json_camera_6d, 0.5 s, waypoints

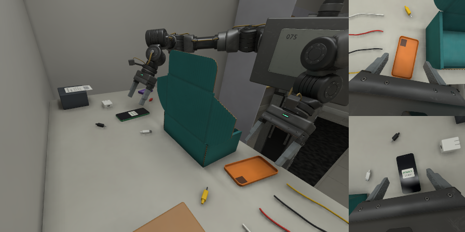R -175 -81 721, -45 89 10, -63 -40 67, 100. L 254 95 452, -53 82 21, -38 -46 80, 94. Base. Camera 1159, 6 -88 -47
{"right": {"position": [-0.175, -0.081, 0.721], "rotation": [-0.634, -0.238, -0.736, -0.628, -0.396, 0.669], "gripper": 0.100}, "left": {"position": [0.254, 0.095, 0.452], "rotation": [-0.757, -0.343, -0.556, -0.384, -0.455, 0.803], "gripper": 0.094}, "base": [0.000, 0.000, 0.000]}

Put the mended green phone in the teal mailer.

{"right": {"position": [-0.181, -0.062, 0.726], "rotation": [-0.633, -0.241, -0.736, -0.625, -0.402, 0.669], "gripper": 0.100}, "left": {"position": [0.247, 0.113, 0.458], "rotation": [-0.758, -0.343, -0.555, -0.383, -0.455, 0.804], "gripper": 0.106}, "base": [0.000, 0.000, 0.000]}
